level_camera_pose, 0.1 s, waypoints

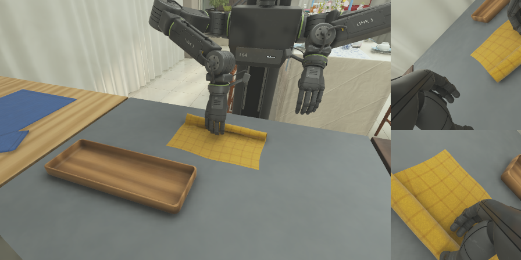R 87 376 595, 14 92 37, -22 40 -89, 32, tips 12 17 105, 18 61 105, 3 61 105, -11 62 102, -24 63 92. L 319 300 588, 0 100 0, 36 0 93, 46, tips 12 -10 104, 18 -69 105, 3 -69 106, -11 -69 102, -23 -70 92. Base. Camera 403, 0 55 83, 100 0 0
R522594399514592537478540411032t500500500i500500500m500500500r500500500l500500500 L580575397500600500536500593046t500500500i500500500m500500500r500500500l500500500 B500500500

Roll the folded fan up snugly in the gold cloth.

R520594395510596526477528407039t500496500i500502500m500504500r500503500l500504500
